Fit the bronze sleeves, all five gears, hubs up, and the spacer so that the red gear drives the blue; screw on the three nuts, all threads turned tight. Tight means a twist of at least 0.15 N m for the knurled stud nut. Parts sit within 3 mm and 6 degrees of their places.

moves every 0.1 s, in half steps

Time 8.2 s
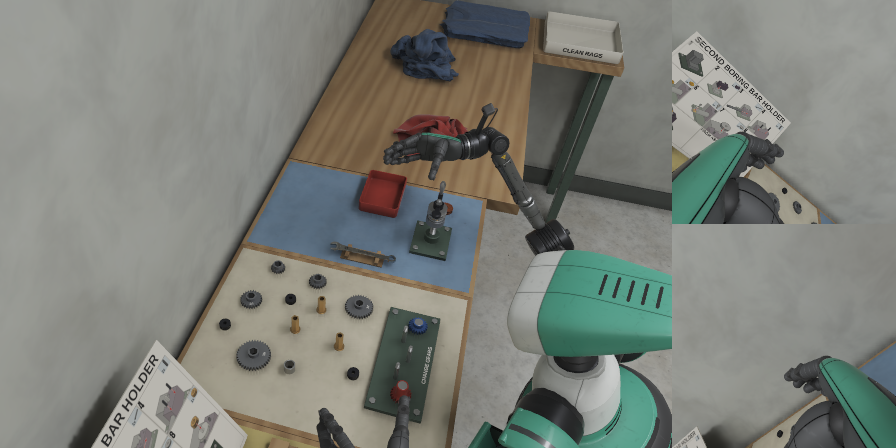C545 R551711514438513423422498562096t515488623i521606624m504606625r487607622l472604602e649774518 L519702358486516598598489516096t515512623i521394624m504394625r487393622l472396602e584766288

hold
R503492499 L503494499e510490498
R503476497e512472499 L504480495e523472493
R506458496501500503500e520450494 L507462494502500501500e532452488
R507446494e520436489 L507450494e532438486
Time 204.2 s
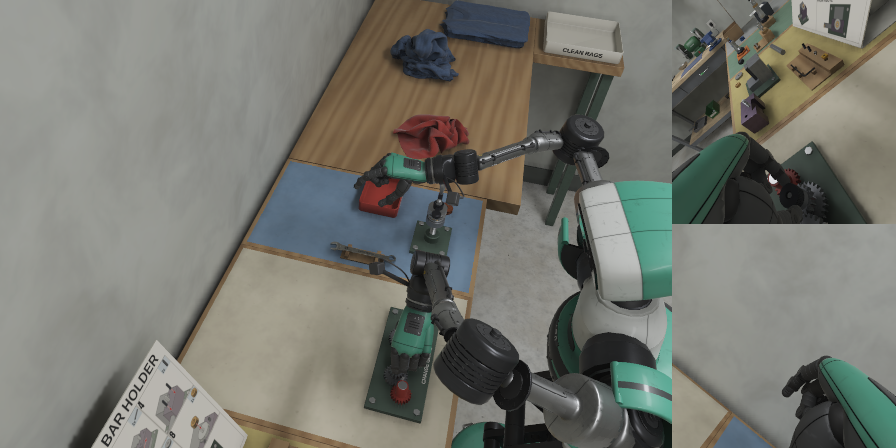C545 R530730510439579507422438508039t515509624i516584626m506543574r490540566l478540560e655713544 L544769423500600500530500595012t515472624i515435626m507457574r490460566l478460559e559688371

Lt501489497i502512496m500500497r500500497l501500498
Lt502484495i503517494
Lt501485495m500500497r500500497l501499497
L502498501500522500500t501484495i502516495m500500497r500500497
L502500501500564500500m500500497r500500497l500500498
L502500501500598500500m500500497r500500497l500500498e509480451
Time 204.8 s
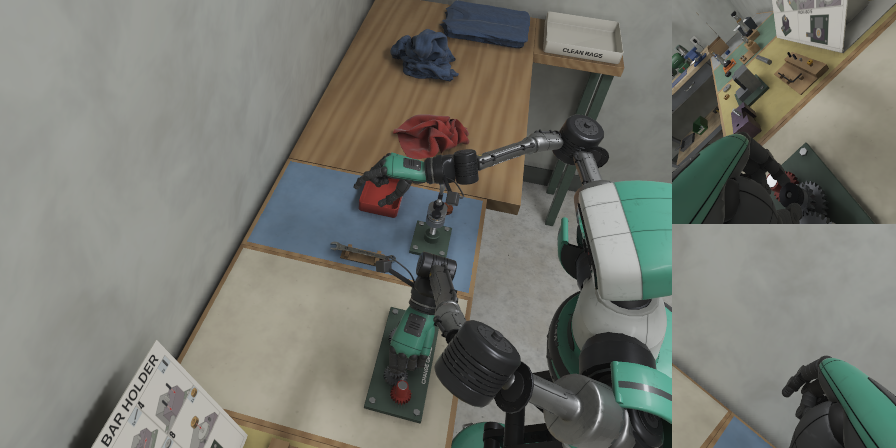C545 R530730510439579506422438508039t515509624i516584626m506543574r490540566l478540560e655713544 L544769423500600500550500587009t516470624i515436625m507456569r490460561l479460555e559687369

L503498499500610500500t501485496i503517495m500500497r500500497l500500498
L503500499500612500500e514484419
L503500499500612500500m500500497r500499498l500499498
L502500501500612500500e519508393
L502500501500612500500
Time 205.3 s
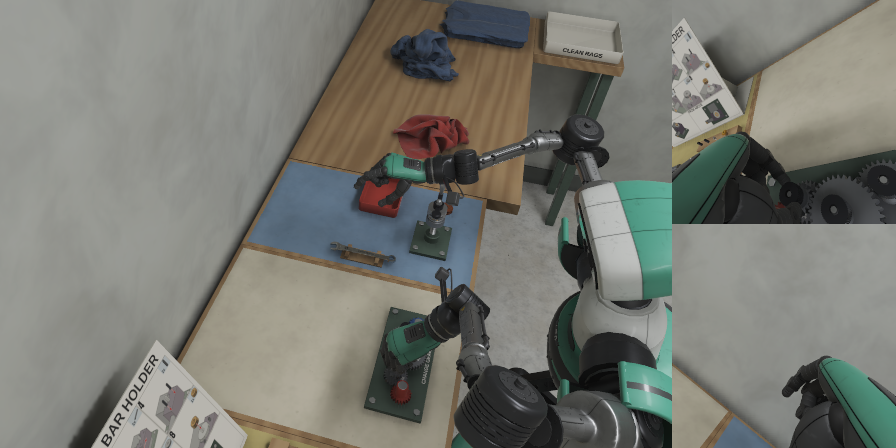C545 R530730510439579506422438508039t515509624i516584626m506543574r490540566l478540560e655713544 L544769423500600500600500501009t516470624i515435625m507456565r490459558l478459552e563685346

L503500499500610500500m500499498r499499499l500499498e528534388
L503500499503604499500
L503500499503596499500e529532425
L501500498501586498500r500499499
L500500500500576500500
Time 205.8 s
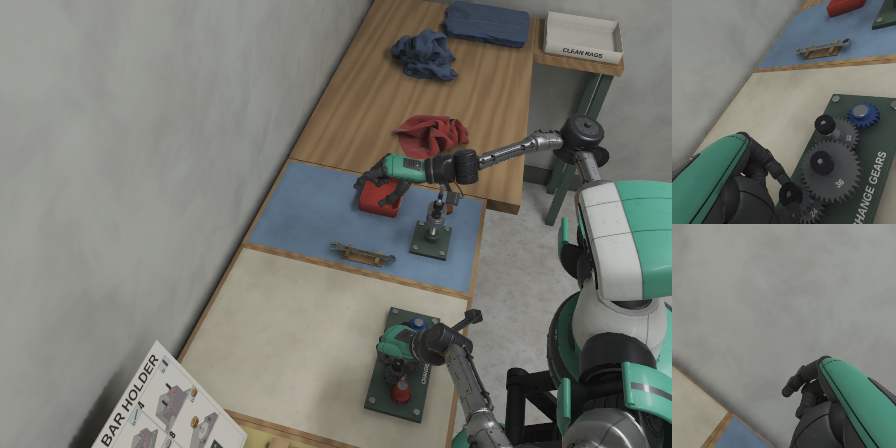C545 R530730510439579506422438508039t515509624i516584626m506543574r490540566l478540560e655712544 L544769423500600499566500425009t515469624i515435626m507455563r490458557l478458551e570692324

L500500500502572501500e499546473
L500498500503572499500e488570477
L498500499501574498500e479580488
L498500499500578500500e474574504
L500500500499590502500e467564525
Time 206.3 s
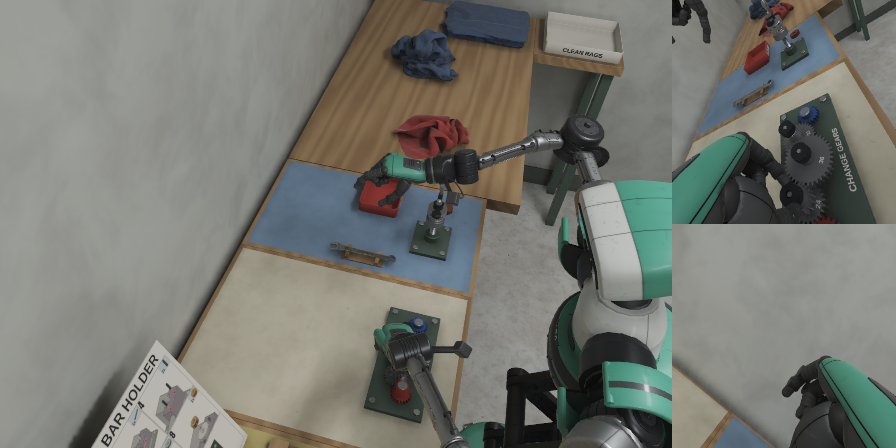C545 R530730510439579507422438508039t515509624i516584626m506543574r490540566l478540560e655713544 L544769423500600500497500400010t516470624i515435626m507455563r490458556l478458550e566709320

L500500500500604500500
L498500499500612500500
L500500500500612500500e454514584
L500500500500612500500
L500500500499612502500e463504597
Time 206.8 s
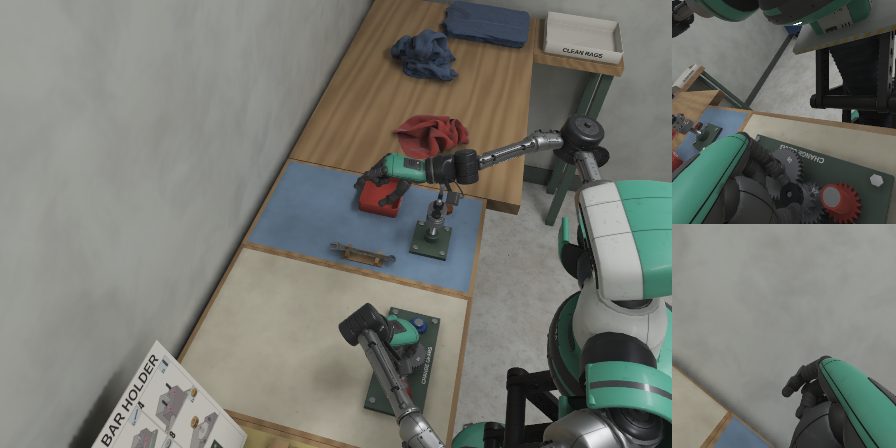C545 R530730510439579507422438508039t515509624i516584626m506543574r490540566l478540560e655712544 L544769423500600500420500441010t516470624i515435626m507455563r490458556l478458550e555717339

L500500500499612502500e473492595
L500498500497606501500e483484589
L500498500497566501500
L498500499497524501500
L499498497499504502500
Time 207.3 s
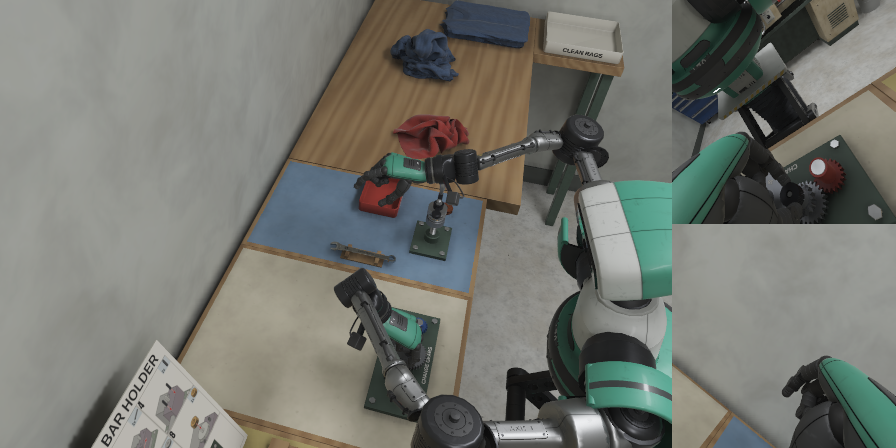C545 R530730510439579506422438508039t515509624i516584626m506543574r490540566l478540560e655713544 L544769423501600500402501518010t516470624i515435626m507455563r490458556l478458550e550716356

hold
hold
L500500500500496500500t500489497i502514496
L498500499500486500500t500496499i501505499
L498500499500452500500t500501500i500499500
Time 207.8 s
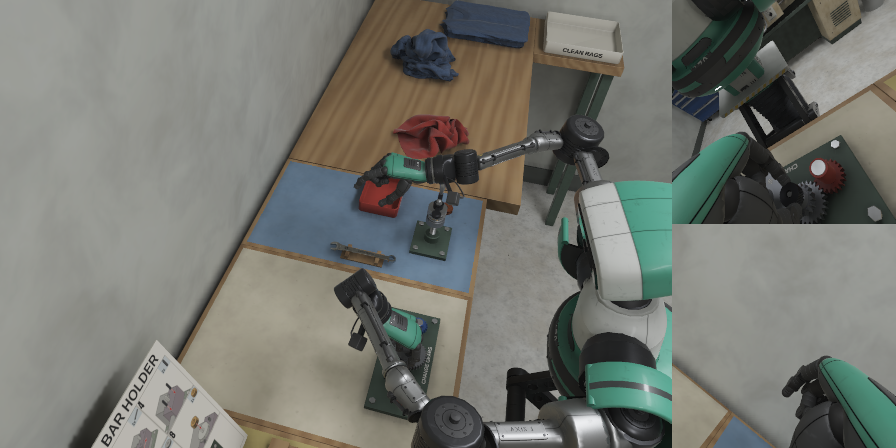C545 R530730510439579506422438508039t515509624i516584626m506543574r490540566l478540560e655713544 L544769423500600500401500514010t516470624i515435626m507455563r490458556l478458550e551716355

L499500497500416500500i500499500e513500431
L499500497502396501500t501502500i500499500
L501500498502390501500t501503500i500499500e532492405
L500500500502388501500t500503500i500498500
L502500501501388498500i500498499e546484411
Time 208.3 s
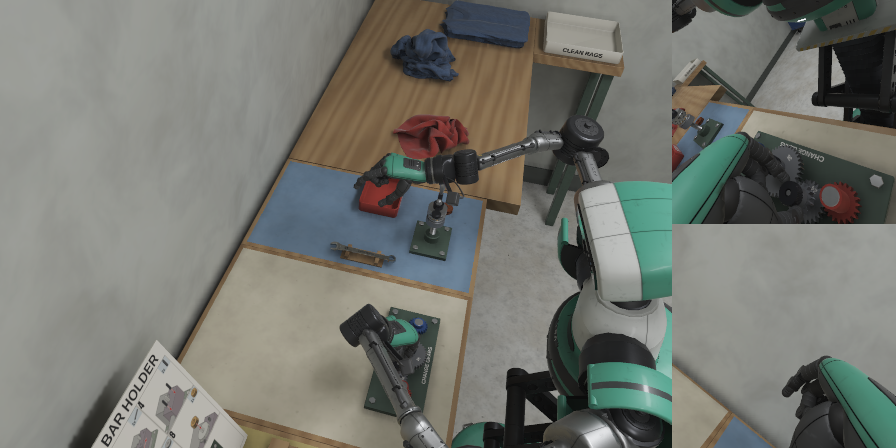C545 R530730510439579506422438508039t515509624i516584626m506543574r490540566l478540560e655713544 L544770423499600499428499430016t516474624i515431626m507455563r490458556l478458550e557715333

Re500500500 L503498499503388499500
L503498499502390501500t500501500m500501505r500502503l500501501e546470435
L504500500502400501500m500502507r500502506l501502505
L504496502502414501500t499501500m499501508r500502506l501503505e528462475
L504500500503420499500i499501500m499500506r500500503l501502505
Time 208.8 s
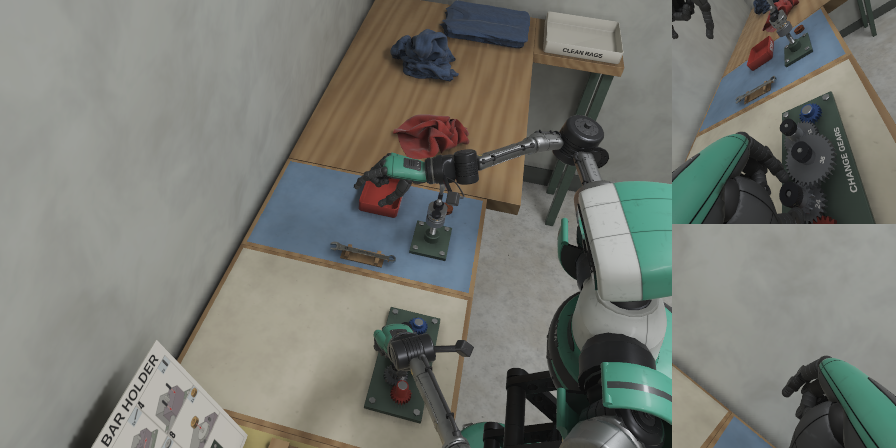C545 R530730510439579506422438508039t515509624i516584626m506543574r490540566l478540560e655713544 L544770423500600499515499401017t516475624i515430625m507457569r490460561l479460555e568707319

L504500500501420498500m500499504r500500502l500500503e505486498
L502500501500420500500i500501500m500500502r500500502l500500503
L499500502500416500500m500500502r500500502
L499500502500406500500r500500502l500500502
L499498502500398500500r500500502
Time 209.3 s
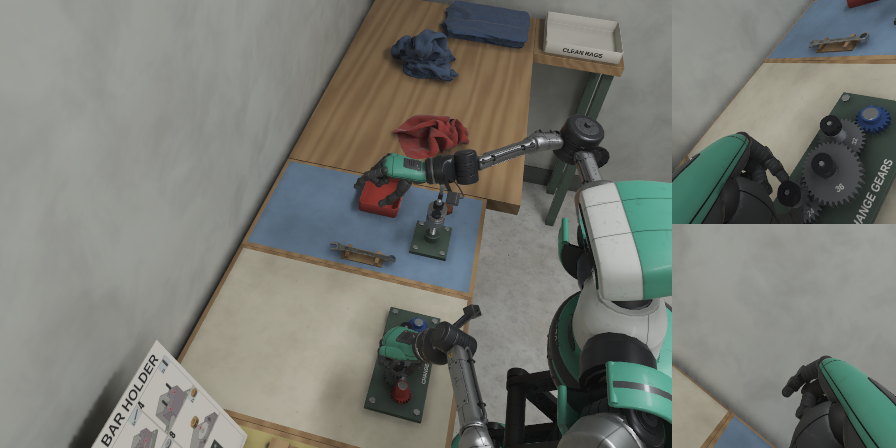C545 R530730510439579507422438508039t515509624i516584626m506543574r490540566l478540560e655713544 L545770423501600500580499441017t515475624i515430625m506457574r490460565l478461559e565703324

L501498503499392502500e455466601
L499500502498388499500
L500500500498388499500e465482618
L500500500498388499500
L502498501498388499500e487484608
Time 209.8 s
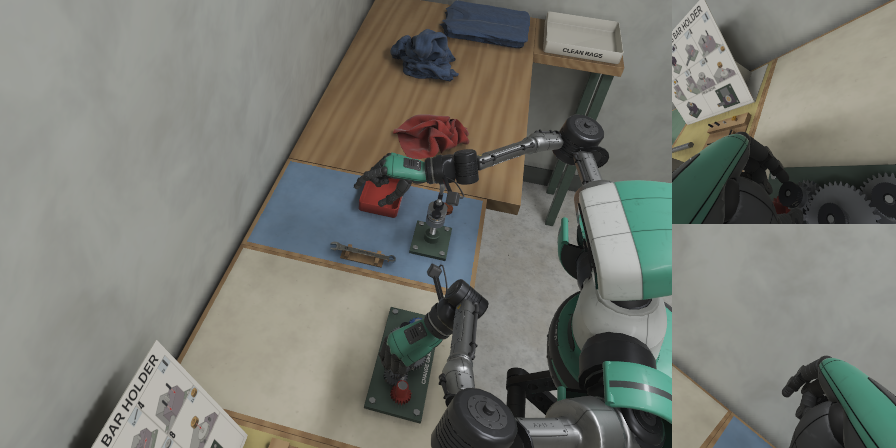C545 R530730510439579507422438508039t515509624i516584626m506543574r490540566l478540560e655713544 L544770423500600501596500527017t515475624i515430625m506457574r490460566l478461560e555698351

L502500501496386498500e506454604
L500498500496386498500e521442595
L500496500498400499500e527450578
L501496503500442500500
hold
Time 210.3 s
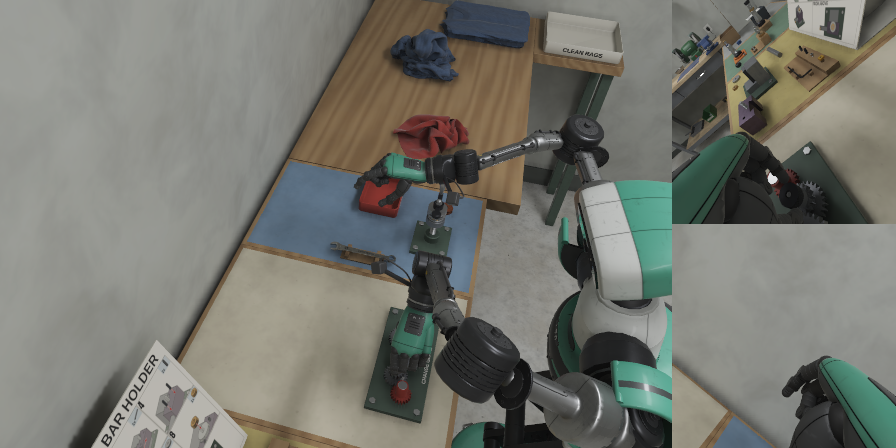C545 R530730510439579506422438508039t515509624i516584626m506543574r490540566l478540560e655713544 L544769423499600500531501595017t515475624i515430625m506457574r490460566l478461560e559687372

L501500498
hold
hold
hold
Lt500496500i500504500
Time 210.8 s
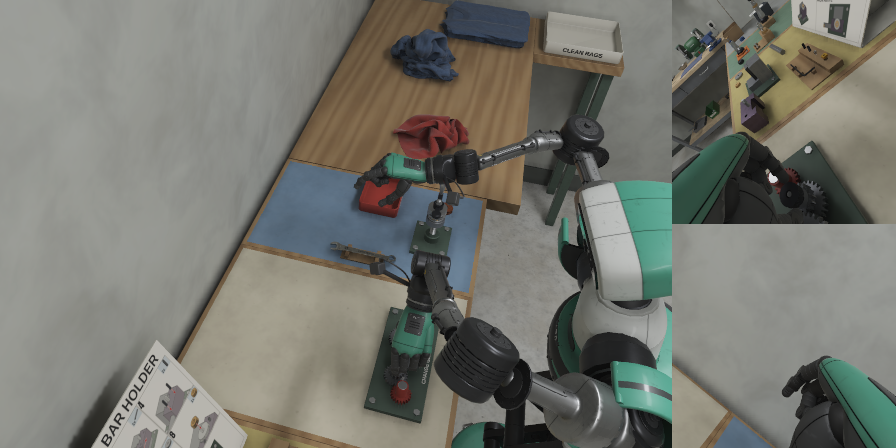C545 R530730510439579507422438508039t515509624i516584626m506543574r490540566l478540560e655713544 L545769423500600500530500595017t515475624i515430625m506457574r490460566l478461560e559688372

hold
Lt500496500i500504500
Lt500497500i500499500
Li500503499
Lt501492498i501510498m500500498r500500498l501500498
Lt501490497i501511497m500500497r500500497
Lt501491498i501509498m500500497r500500497l501500497
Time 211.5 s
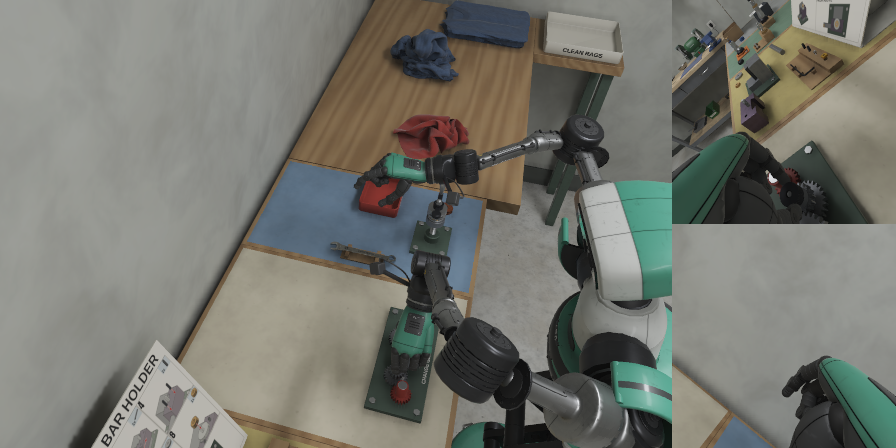C545 R530730510439579506422438508039t515509624i516584626m506543574r490540566l478540560e655713544 L545769423500600500530500595010t515471624i515434625m506457572r490460564l479461558e559688372

L500500500500532500500i501509498m500500497r500500497e507486490
L500500500500578500500t501491498m500500497r500500497l501500498
L501498498500604500500m500500497r500500497l500500498
L501500498500612500500t500490497i502511497m500500497r500500497l500500498e512482429
L500500500500612500500t500488496i502513496m500500497l500500498
